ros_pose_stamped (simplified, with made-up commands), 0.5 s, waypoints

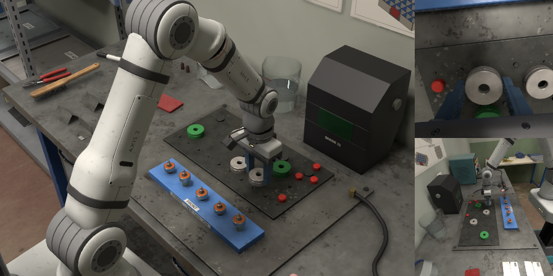R 540 -4 962, 1 0 -100, 11 99 0, 49. Base. Camera -208 -612 1823, 55 57 -61, 69 -72 -5
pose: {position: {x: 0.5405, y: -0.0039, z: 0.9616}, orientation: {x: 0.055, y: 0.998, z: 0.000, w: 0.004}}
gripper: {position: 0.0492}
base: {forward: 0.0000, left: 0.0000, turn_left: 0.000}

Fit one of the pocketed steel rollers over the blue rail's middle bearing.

pose: {position: {x: 0.4078, y: 0.0655, z: 1.0109}, orientation: {x: 0.055, y: 0.998, z: 0.000, w: 0.004}}
gripper: {position: 0.0355}
base: {forward: 0.0001, left: 0.0000, turn_left: 0.000}
